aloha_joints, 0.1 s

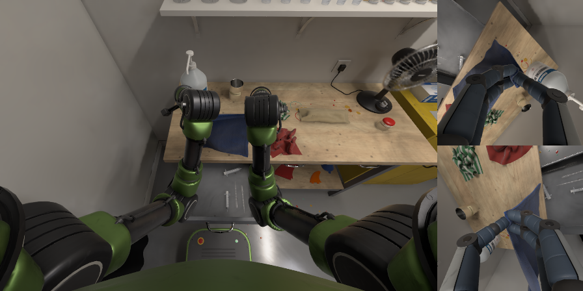R joints -21 18 138 -30 -97 -167, 531 -136 1221, 37 -8 -92, -90 21 -38, 0, tips 0 -9 144, 12 5 144, -12 4 146. L joints -29 22 131 -53 -102 -156, 530 121 1225, 33 20 -92, 78 48 39, 0, tips 0 14 144, 12 0 145, -12 1 146. Torso joints 705. Base. Head 0 58. Camera 103 0 1697, 53 0 -85, 0 -100 0
[-0.511, 0.388, 2.292, -0.919, -1.786, -2.726, 0.00, 0.000, 0.014, 0.144, 0.012, 0.000, 0.145, -0.012, 0.001, 0.146, -0.375, 0.314, 2.417, -0.531, -1.700, -2.907, 0.00, 0.000, -0.009, 0.144, 0.012, 0.005, 0.144, -0.012, 0.004, 0.146, 0.705, 0.000, 0.000, 0.000, 0.001, 1.013]

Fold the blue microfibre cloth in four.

[-0.522, 0.391, 2.304, -0.948, -1.786, -2.742, 0.00, 0.000, -0.015, 0.127, 0.012, 0.021, 0.131, -0.012, 0.024, 0.131, -0.382, 0.318, 2.443, -0.556, -1.711, -2.919, 0.00, 0.000, 0.019, 0.126, 0.012, -0.015, 0.133, -0.012, -0.019, 0.132, 0.705, 0.000, 0.000, 0.000, 0.000, 1.013]
